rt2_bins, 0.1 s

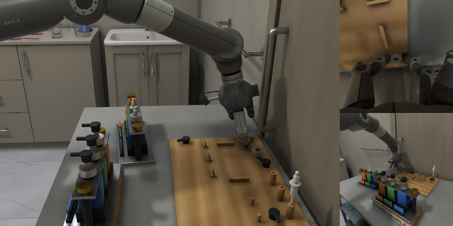R 760 418 33, 26 2 -97, -8 100 0, 31, tips 0 -28 176, 30 124 157, 0 26 178, -30 121 161. Camera 748 -539 537, -20 89 -42, 98 22 0

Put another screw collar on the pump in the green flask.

0 127 128 132 128 128 128 229 128 126 128 128 128 128 128 130 128 128 128 128
